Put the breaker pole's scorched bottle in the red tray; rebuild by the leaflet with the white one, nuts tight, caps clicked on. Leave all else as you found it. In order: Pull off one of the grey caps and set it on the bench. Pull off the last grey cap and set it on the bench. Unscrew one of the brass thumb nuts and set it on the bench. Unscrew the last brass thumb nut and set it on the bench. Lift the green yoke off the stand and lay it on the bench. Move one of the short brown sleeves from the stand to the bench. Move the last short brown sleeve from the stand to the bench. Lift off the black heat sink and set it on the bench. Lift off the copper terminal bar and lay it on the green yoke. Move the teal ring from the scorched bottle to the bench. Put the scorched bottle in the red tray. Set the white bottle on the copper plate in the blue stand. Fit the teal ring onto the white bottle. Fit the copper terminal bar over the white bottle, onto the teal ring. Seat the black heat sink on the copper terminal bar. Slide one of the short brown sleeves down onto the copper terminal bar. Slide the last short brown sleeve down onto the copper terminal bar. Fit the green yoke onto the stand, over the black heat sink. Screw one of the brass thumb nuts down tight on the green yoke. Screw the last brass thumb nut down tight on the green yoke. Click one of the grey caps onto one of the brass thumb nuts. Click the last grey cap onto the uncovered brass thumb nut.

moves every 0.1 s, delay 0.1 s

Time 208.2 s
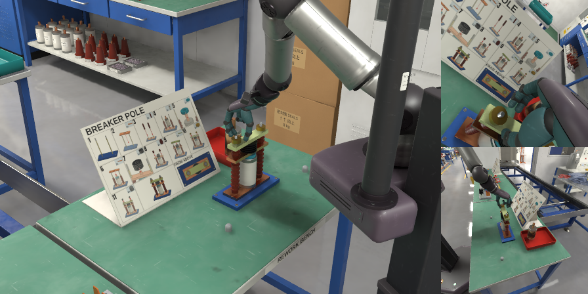C529 R515686609500600500424500565034t515522624i523571625m506571625r490541566l479539560e535567538

R491499479i500501500
R485499480e496499483
R479499486
R486499484t506504500
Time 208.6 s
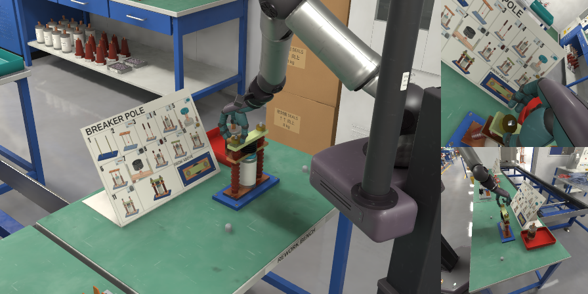C529 R512686605501600500424500565040t511517624i523572625m506571625r490541566l479539560e534566534

R507499471t506507500
R522499471t504508500
R522499487t500502500
R517499510t498500500e499503509
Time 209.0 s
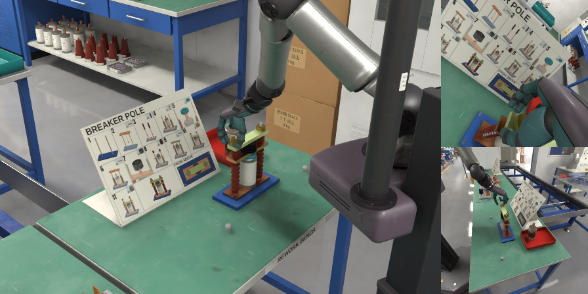C529 R512685597500600500424500565034t517523624i523572625m506571625r490541566l479539560e534564529

R518501527t498499500e499507521
R526501529e500507523
R532500522
R518499517m499496499
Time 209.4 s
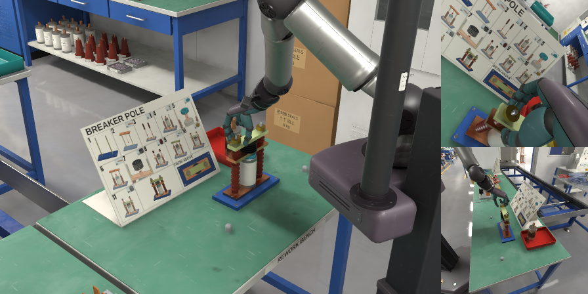C529 R517686603500600500423500564037t516522624i524576626m507573626r490541566l479539560e534565533

R490500521i499494500m500499500
R473500517i499493499
R476500505i500498500m500501500
R486499489e496500489
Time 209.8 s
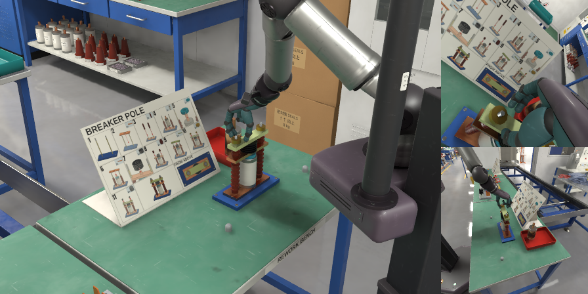C529 R516686609500600500424500565034t516522624i523571625m506571625r490541566l479539560e535567538

R490498479i500501500e496498482
R485499480i500501500
R479499486t505501500
R487499484t506504500
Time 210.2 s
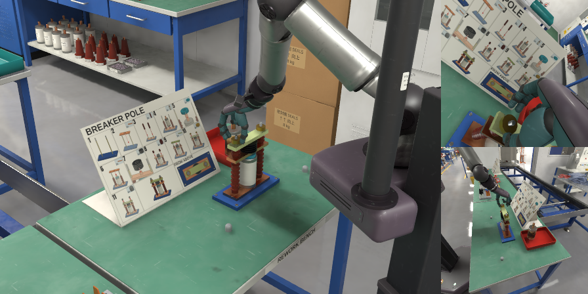C529 R512686604501600500424501565040t511517625i523572625m506572625r490541566l479539560e534566534

R507499472t506507499
R522499471t503508499
R521499487t500502500e500498492
R517499509t498499500
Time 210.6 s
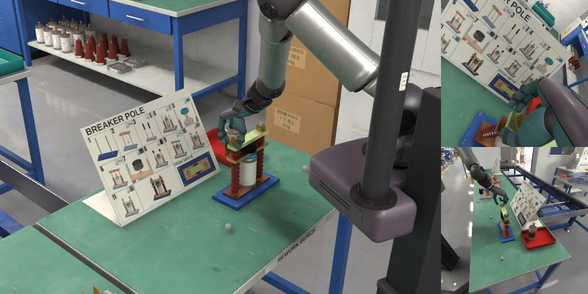C529 R512686597500600500424500565034t517523624i523572625m506572625r490541566l479539560e534565529

R518500526
R526500529
R532500522m499495499
R518500518m499495499
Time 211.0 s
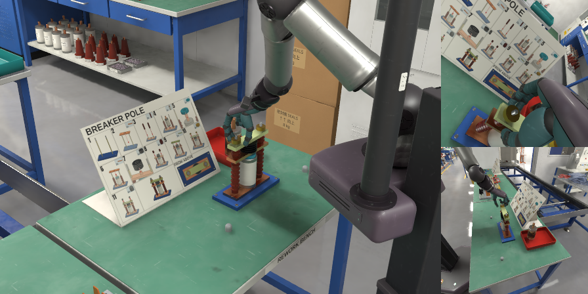C529 R517686603500600500423500564038t515522624i524576626m506574626r490541566l479539560e534565533

R490500521i499494499m500499500e497509512
R473500517i499493499
R476500504
R486499489i501500500m500501500
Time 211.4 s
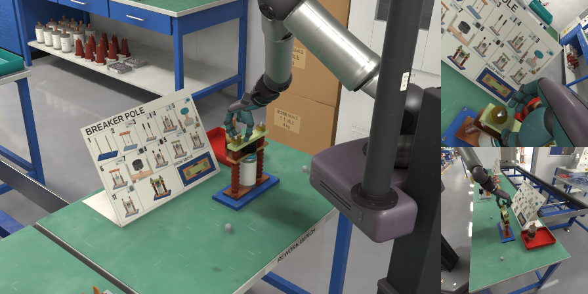C529 R515686609500600500424500565035t515522624i523571625m506571625r490541566l479539560e534567537

R491499480i500501500
R485499480
R479499486
R486499484t506504500
